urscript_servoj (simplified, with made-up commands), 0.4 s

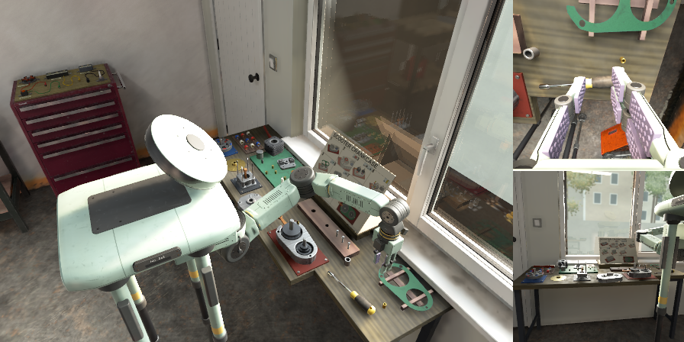R joints -16 104 79 90 76 100 -80, 689 -272 177, 0 0 -100, 7 -100 0, 32. Torso joints 590. Base. Camera -16 -832 1209, 32 73 -60, 90 -43 -4
servoj([-0.2814, 1.8065, 1.3875, 1.5676, 1.3329, 1.7467, -1.4008])
rq_move(186)
set_torso([0.590])
set_base([0.000, 0.000, 0.0000])

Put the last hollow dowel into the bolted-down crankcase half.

servoj([-0.2843, 1.8063, 1.3858, 1.5699, 1.3322, 1.7462, -1.4005])
set_base([-0.006, -0.044, -0.0011])
